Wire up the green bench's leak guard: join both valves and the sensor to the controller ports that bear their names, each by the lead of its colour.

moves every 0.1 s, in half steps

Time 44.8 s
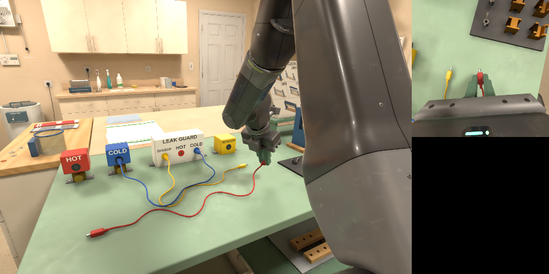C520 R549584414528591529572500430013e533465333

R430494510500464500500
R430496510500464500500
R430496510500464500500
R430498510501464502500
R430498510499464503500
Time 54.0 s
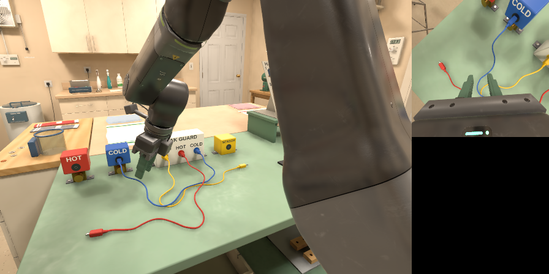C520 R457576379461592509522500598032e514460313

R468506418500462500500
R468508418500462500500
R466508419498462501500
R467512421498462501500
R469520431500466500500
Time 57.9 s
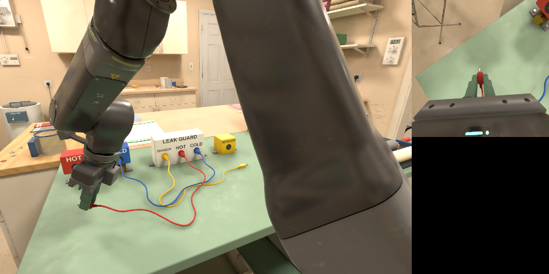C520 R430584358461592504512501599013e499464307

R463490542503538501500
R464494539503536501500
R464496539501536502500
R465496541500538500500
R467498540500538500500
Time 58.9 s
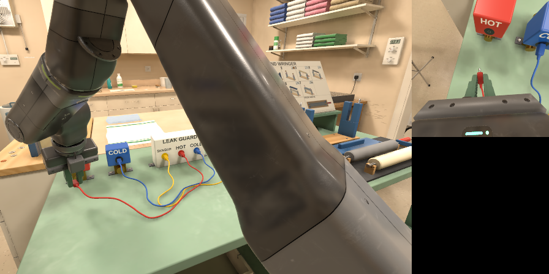C520 R410583381474592530574499568013e483476312

R470500541501536502500
R472500542501536502500
R477500542500532500500
R480500541500526500500
R484502539500516500500
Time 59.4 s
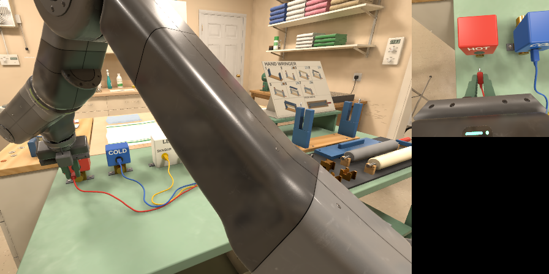C520 R402584393483592536590500544013e475486317

R486500534
R492498523
R497496512503500501500
R498498505
R499498503
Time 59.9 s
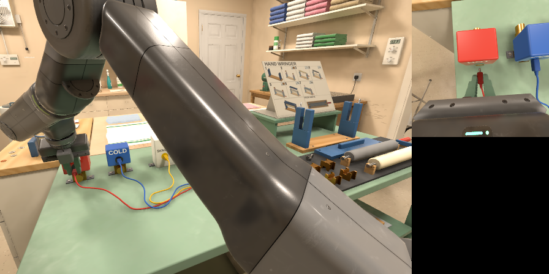C520 R400584398483591537590499543013e472491321

hold
hold
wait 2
R501496502
R499496507
R498496510
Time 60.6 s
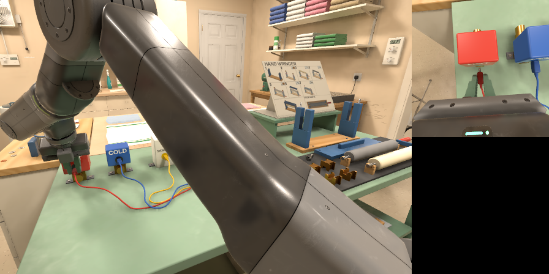C520 R400584399483591537590499543013e472492321

R497496512
R497498512
R497498512
R495498513
R494498516
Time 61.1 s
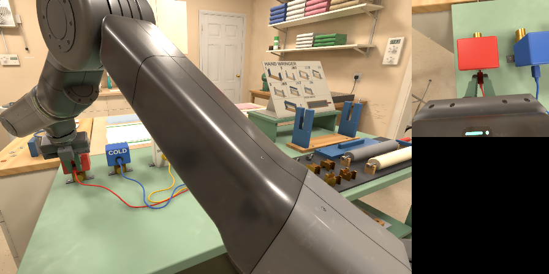C520 R399584401484592536590499543013e471494323

R491498521
R490498524
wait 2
R493498518
hold
R496498510
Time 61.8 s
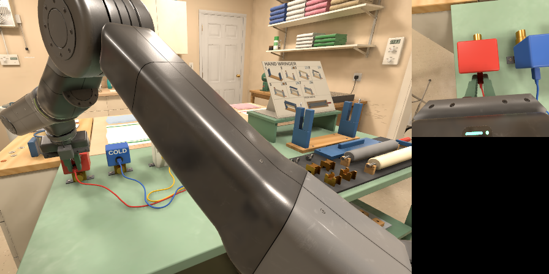C520 R398584402485592535591499542013e470496324

R501498502
R504498498
R504498498
R504498498
hold
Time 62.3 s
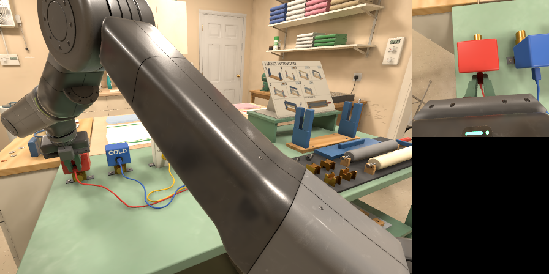C520 R398584402483592537591499543013e471494323

hold
hold
hold
R505498496
hold
hold
hold
R504496498500500500500
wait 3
R502498499
hold
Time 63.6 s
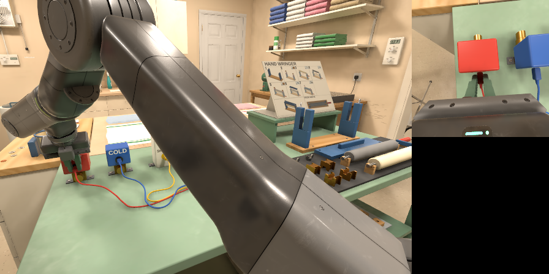C520 R398584402483591537590500543013e471494323

hold
hold
R504498498500500500519
hold
hold
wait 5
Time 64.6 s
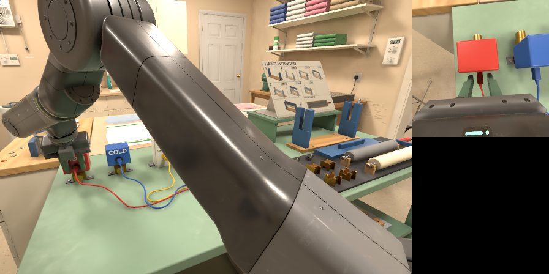C520 R398584402483591537590500543032e471494323

R499496498
hold
hold
hold
R511474489498502501500
R521452478
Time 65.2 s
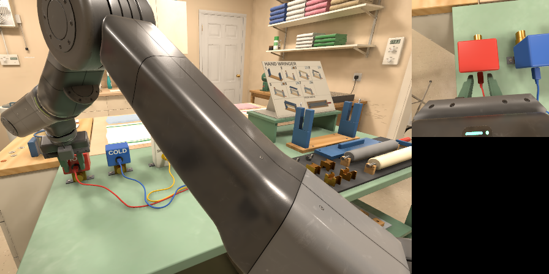C520 R399582401483592536591500542032e472493322

R544442481500506500500
R571452494502512499500
R593468509500522500500
R605484517500528500500
R606494520500532500500
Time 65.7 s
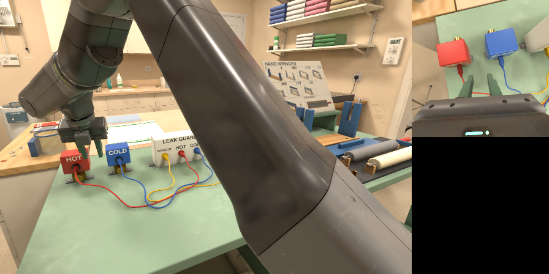C520 R418572401489591539596500528032e484479319

R607496522500534500500
R607498522499534498500
R608500524501532497500
R608502524502532499500
R608502524500534500500
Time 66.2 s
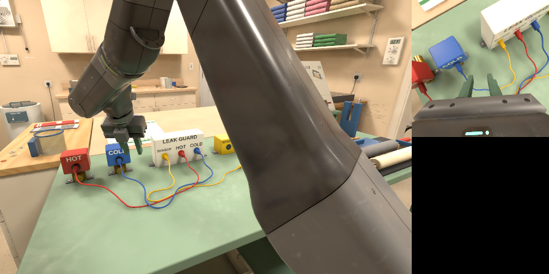C520 R447572408501591541600500497032e495472321

R608504524500534500500
R606506525502534499500
R605506523502532499500
R605504523500532500500
R606504525500534500500
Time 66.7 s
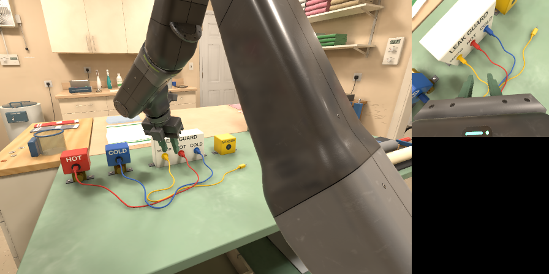C520 R476574415514591539594500466032e505470326

R606508525502534499500
R606508525502532499500
R605508523500532500500
R605508523499534498500
R605510523501534497500
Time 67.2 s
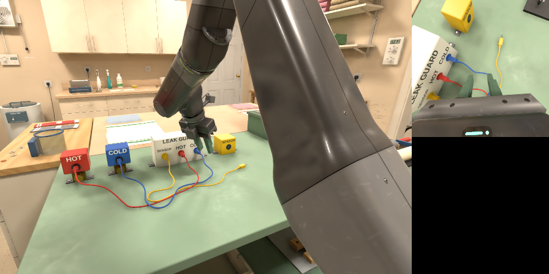C520 R504577422525591532579500439032e513470332

R603514524502532499500
R599518524500530500500
R585522521500524500500
R567524520502516499500
R545526514502508499500
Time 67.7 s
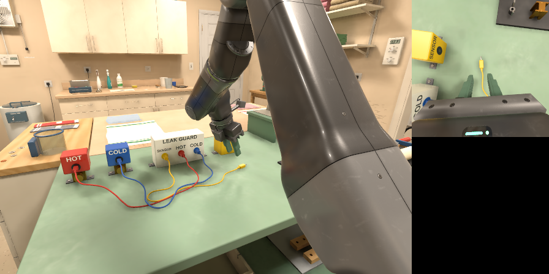C520 R528582429533591526562500421032e521474341

R525528509
R513522505500502500500
R505514502
hold
R502500499
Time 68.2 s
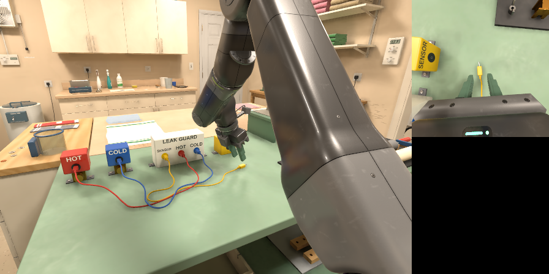C520 R532588431533591525560500420032e522477345

R502500499
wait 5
R499498498
hold
hold
hold
R505516502
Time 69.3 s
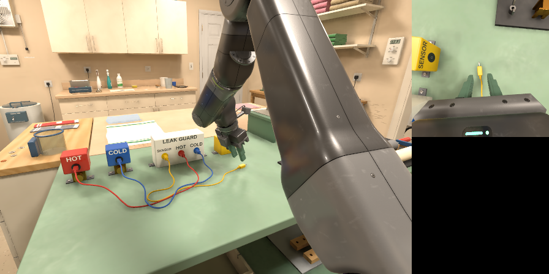C520 R532588431533591525560500420032e522477345

R512532508501498497500
R514538512
R513534510
R511526506
R508518503
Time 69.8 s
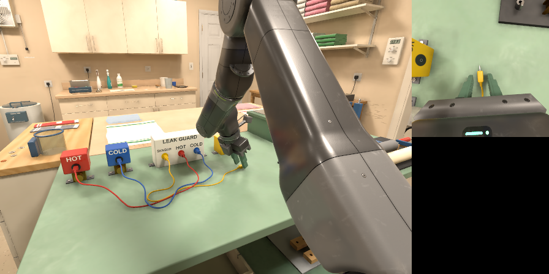C520 R535597433534590526561500420032e522482351

R503508501
hold
hold
R501498497500500500468
R501500497
hold
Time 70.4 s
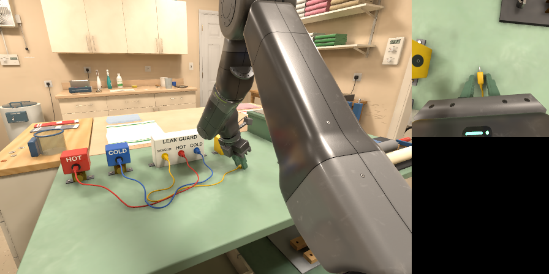C520 R535598434534590526561500420015e522483352

hold
hold
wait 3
R500480500500496500500
R500464500500492500500
R500462500503484501500
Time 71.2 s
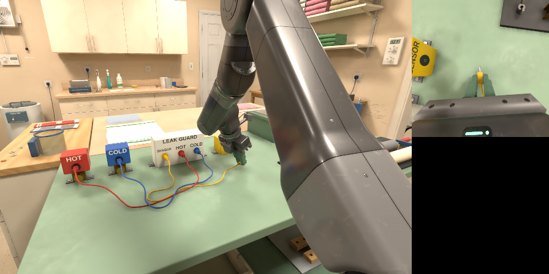C520 R535593434533590527564500423013e523481350

R498470501502474499500
R499472503500468500500
R499472503500466500500
R500472504500464500500
R501474508500464500500
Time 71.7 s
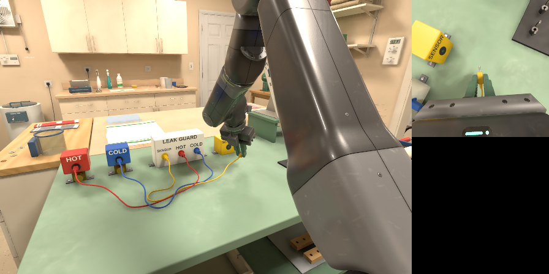C520 R535586435523590536585500447013e526475344

R504478514500464500500
R504482520500464500500
R505488522500464500500
R506494524500464500500
R506500524501464502500
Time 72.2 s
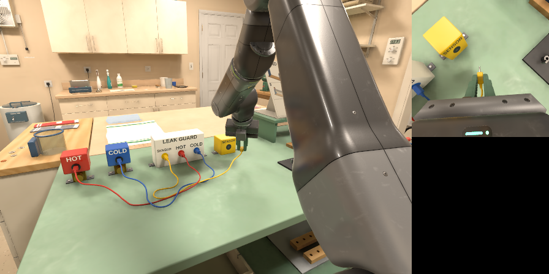C520 R536583441509590542598500478013e530474344

R504504524501464502500
R499506522500464500500
R496510521500464500500
R493512520500464500500
R491514519500464500500
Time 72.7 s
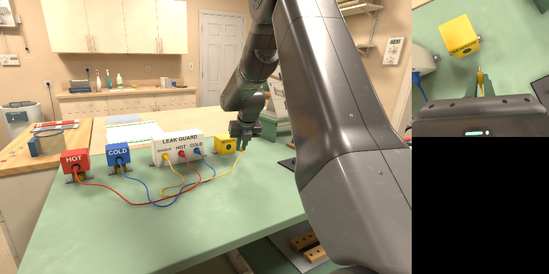C520 R535586448494590542599501512013e534477348

R488514518502464499500
R487514516502464499500
R488512514500468500500
R490512513500474500500
R490510517500484500500
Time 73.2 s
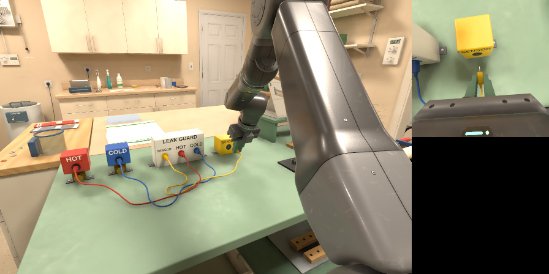C520 R532590453483590539592500540013e536482354

R489506520500490500500
R490504517
R494500511
R496498506
R497496503
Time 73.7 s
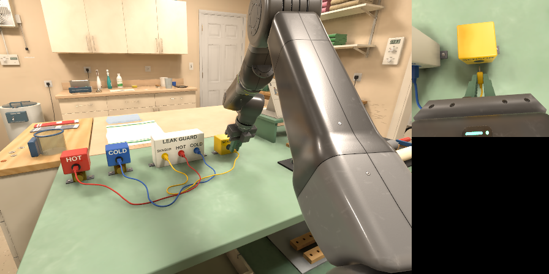C520 R530591457481590539591501542013e535485357

hold
R500498500
hold
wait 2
R499498503
R497498508
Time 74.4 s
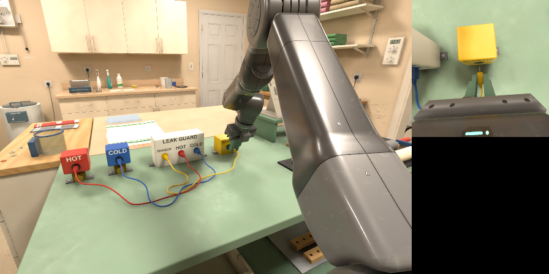C520 R530591458481590539591501542013e535486357

R494498511
R494498511
R494498511
R493498514
R492498516
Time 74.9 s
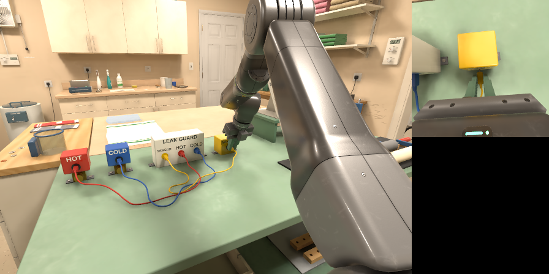C520 R528591461481591538591501542013e534489359

R493498518
R491498521
R491498521
R493498518
hold
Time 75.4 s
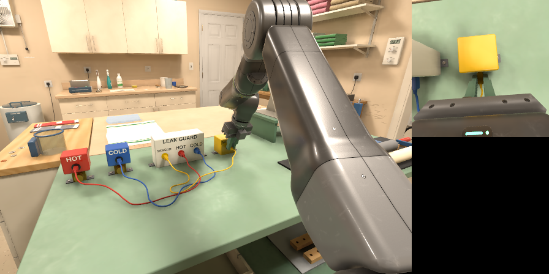C520 R527591462482591536590501543013e533491361

hold
R493498520
hold
R496498510
R501498502
R501498497
R501498497
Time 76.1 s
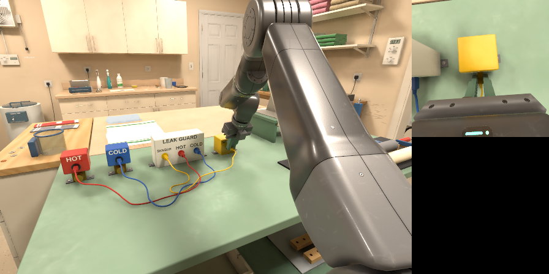C520 R527591462481591538591501542013e533490360

R501498497
hold
hold
R501498497500500500519
hold
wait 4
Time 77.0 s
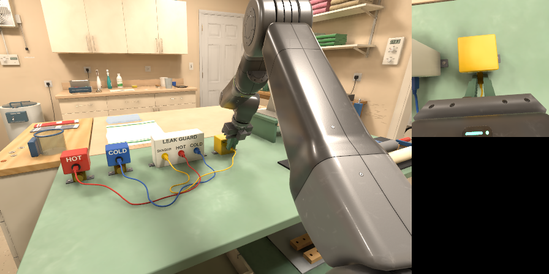C520 R527591462481590539591501543013e534489360

hold
hold
hold
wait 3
R504476490
R510454478
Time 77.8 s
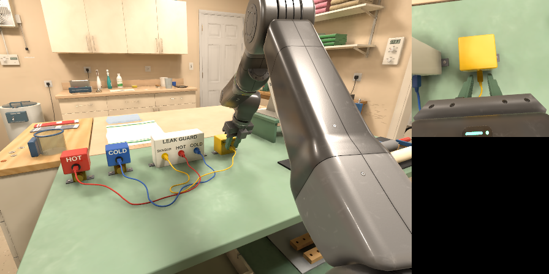C520 R528588461481590538591501542032e534488359

R515434468
R518428460500500500540
R523426451500500500540
R527430441500500500540
R530438433500500500534
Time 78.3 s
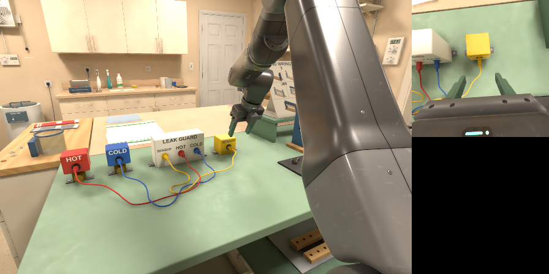C520 R534569448481590539591501542078e538474345

R531446430
R527456436
R523464447
R517472458
R513480469
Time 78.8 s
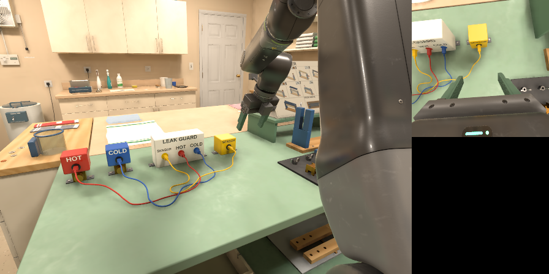C520 R541559434481590539591500542080e542463330

R508488484
hold
hold
hold
hold
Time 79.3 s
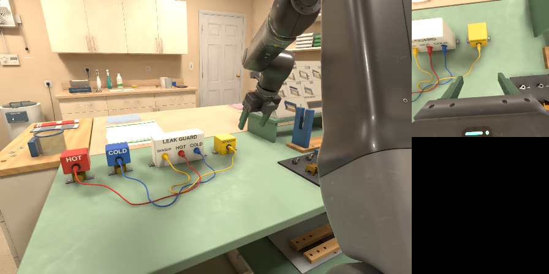C520 R541559433481590539591501542080e542462328

hold
hold
hold
hold
hold
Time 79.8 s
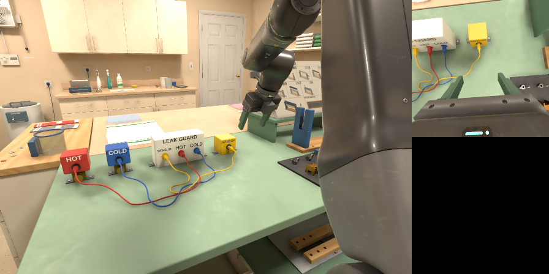C520 R541559433481590539591501542080e542462328

done
